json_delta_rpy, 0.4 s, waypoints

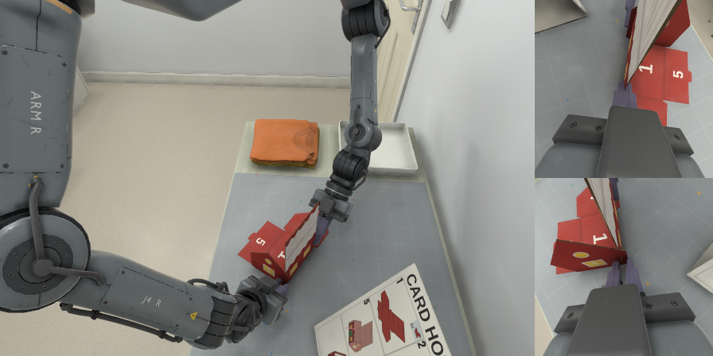R 251 -175 30, 2 72 -69, 100 -3 0, 13. L 255 -17 36, -2 -72 -69, -100 2 0, 1. Base. Camera 452 -460 781, -41 54 -73, 82 57 -4

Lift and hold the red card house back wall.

{"right": {"position": {"x": -0.6, "y": 1.6, "z": 0.2}, "rotation": {"roll": 0.1, "pitch": 0.1, "yaw": 0.1}, "grip": 0.00}, "left": {"position": {"x": -0.6, "y": -0.7, "z": -3.3}, "rotation": {"roll": 0.3, "pitch": -0.1, "yaw": 0.1}, "grip": 0.19}, "base": {"forward": 0.6, "left": -0.1, "turn_left": 0.1}}
